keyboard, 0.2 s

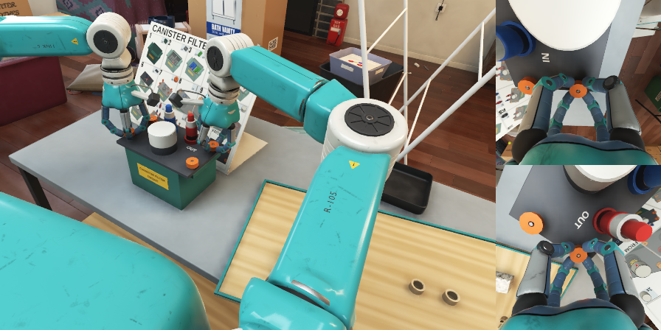R -50 429 590, -15 98 9, 60 2 80, 20, tips 0 -16 122, 17 0 122, 0 17 122, -17 0 121. L -245 430 625, 0 100 0, 30 0 -95, 21, tips 0 17 122, 17 0 122, 0 -17 122, -17 0 122. Base. Camera 566, 4 63 77, 100 -6 0

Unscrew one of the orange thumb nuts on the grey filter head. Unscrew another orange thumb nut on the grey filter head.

R> a1 i4 q23 l2 x15 L> a1 r1 q24 x14
